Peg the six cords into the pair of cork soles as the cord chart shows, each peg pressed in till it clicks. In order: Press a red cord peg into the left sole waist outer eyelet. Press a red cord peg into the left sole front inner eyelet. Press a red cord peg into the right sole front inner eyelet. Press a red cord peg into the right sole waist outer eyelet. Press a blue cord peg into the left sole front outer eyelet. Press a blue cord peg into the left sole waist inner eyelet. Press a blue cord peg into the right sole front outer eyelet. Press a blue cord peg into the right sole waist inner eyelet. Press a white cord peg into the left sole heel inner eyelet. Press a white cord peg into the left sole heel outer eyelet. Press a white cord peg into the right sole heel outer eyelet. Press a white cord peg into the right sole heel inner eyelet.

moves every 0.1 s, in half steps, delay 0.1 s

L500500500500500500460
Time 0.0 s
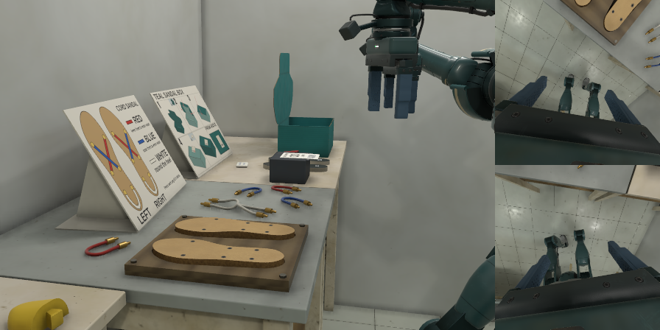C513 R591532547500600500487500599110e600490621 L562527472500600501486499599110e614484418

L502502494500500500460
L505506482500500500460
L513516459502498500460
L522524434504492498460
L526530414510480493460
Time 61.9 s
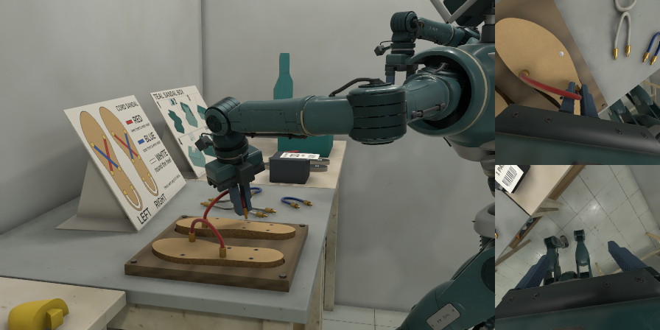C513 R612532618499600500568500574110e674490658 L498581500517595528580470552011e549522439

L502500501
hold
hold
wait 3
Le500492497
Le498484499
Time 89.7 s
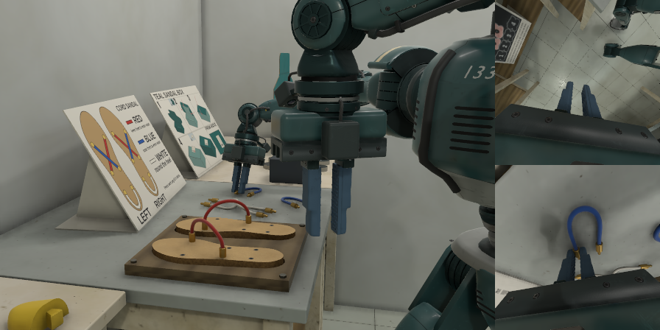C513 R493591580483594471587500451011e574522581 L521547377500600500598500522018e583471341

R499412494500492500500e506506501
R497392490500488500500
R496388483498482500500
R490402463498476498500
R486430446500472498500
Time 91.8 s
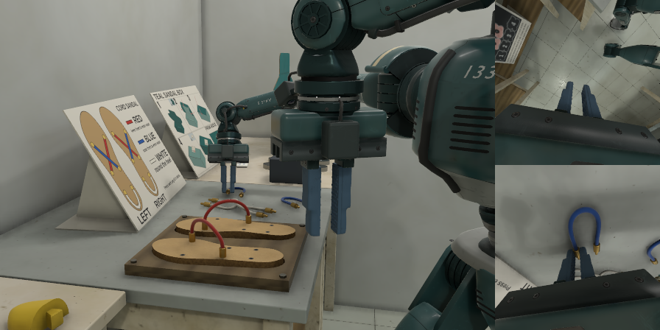C513 R486592576499594466600500495011e558520578 L521547377500600500598500522018e583471341

R500512498
R500512500
R500508500
R500504500
hold
hold
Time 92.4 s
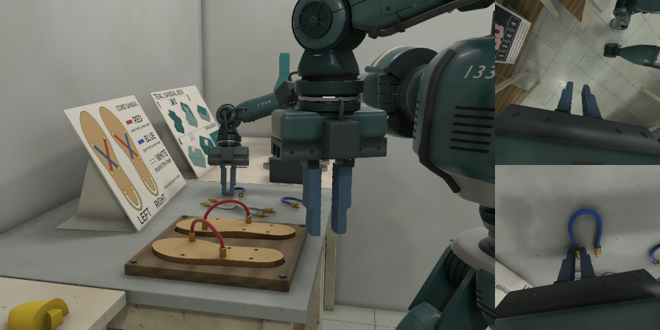C513 R486593576498594466600500495011e557520578 L522547377500600500598500522018e583471341

R500502500
R500498498500500500513
hold
hold
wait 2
R500500502494500499500
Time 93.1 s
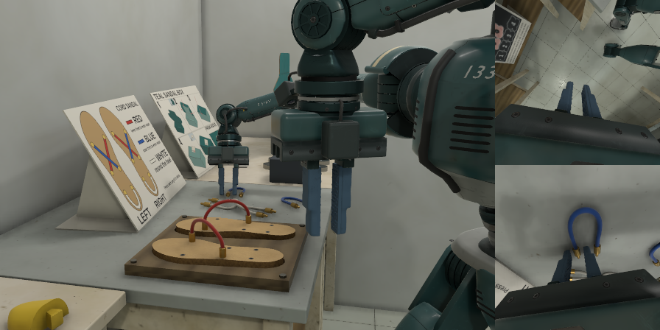C513 R486593576498594466600500495024e558520578 L521547377500600500598500522018e583471341

R500498502486500500500
R502496502472500501500
R502496502462500502500
R502496504458500501500
R499496506458500501500
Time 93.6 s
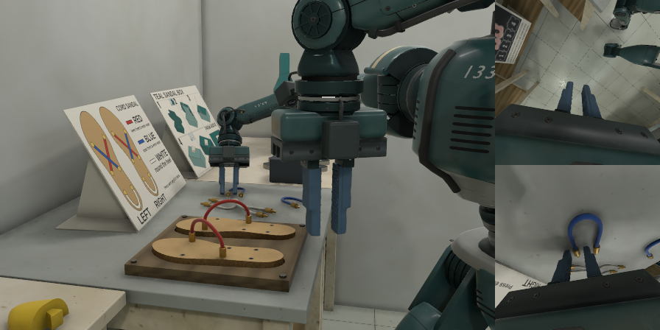C513 R487592577498582443600499496024e550521575 L522547377500600500598500522018e583471341

R499496506468502502500
R498496502479502504500
R498496500490500503500
hold
hold
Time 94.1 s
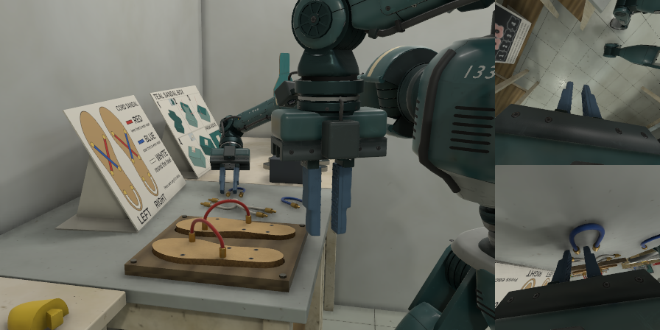C513 R486591577497571429600500496024e542525571 L522547377500600500598500522018e583471341

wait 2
R500504500
R500506500
R500508500
R498506500
R498504500
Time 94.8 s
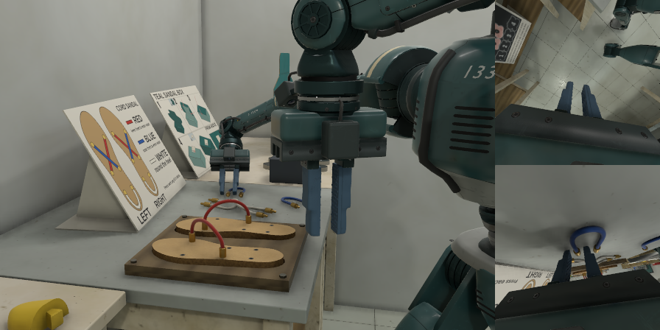C513 R486592577497571429600500496024e541526571 L522547377500600500598500522018e583471341

hold
hold
R498504500500500498477
hold
hold
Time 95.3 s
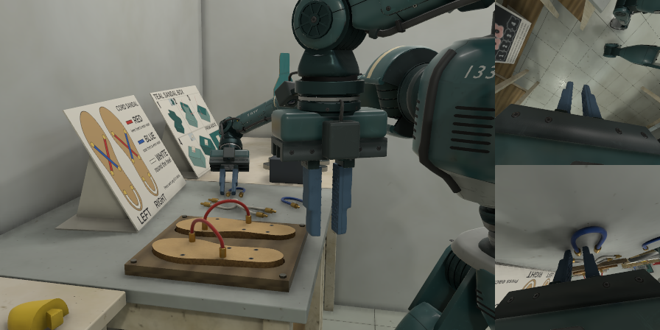C513 R486592577496570429600500495012e540526570 L521547377500600500598500522018e583471341

hold
hold
hold
R502490500
R502472498502500500500
R499440492504500500500
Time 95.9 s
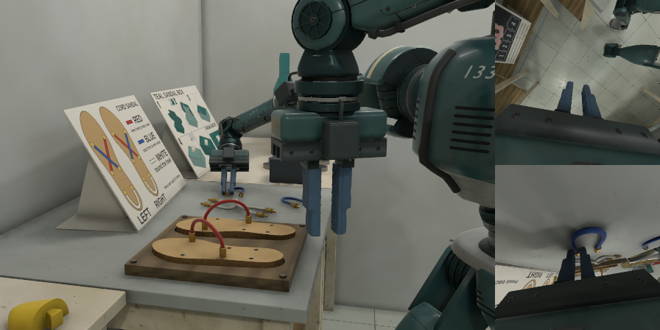C513 R486591577497571429600500495011e543524572 L521547377500600500598500522018e583471341

R498412486508500499500
R496394477516498498500
R497386473526498499500
R496384463532498500500
R493390451536498498500
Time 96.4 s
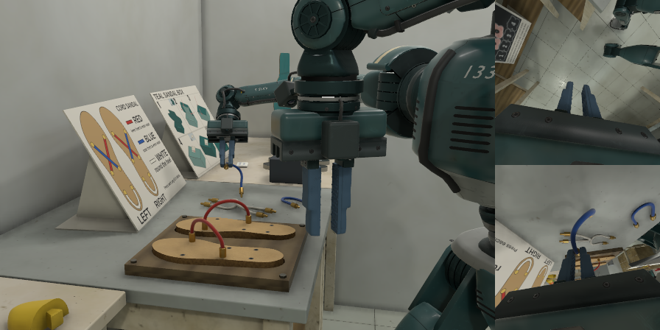C513 R486566572497580441600500496011e558519578 L521547377500600500598500522018e583471341

R490410428537498496500
R488430408536498498500
R488458392536498498500
R487480384536498498500
R483494377534498498500
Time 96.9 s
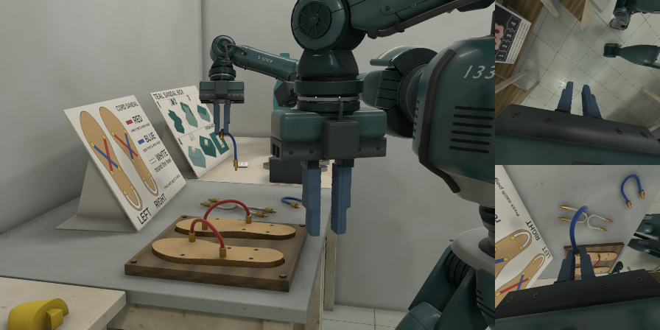C513 R483547550499596471600500498011e553517577 L522547377500600500598500522018e583471341

R484500375534498498500e425480470 Le500500500
R485502378534498500500e416474459
R485498380536498500500e406466443
R485502380536498500500e397468426
R483500377534498500500e397466410
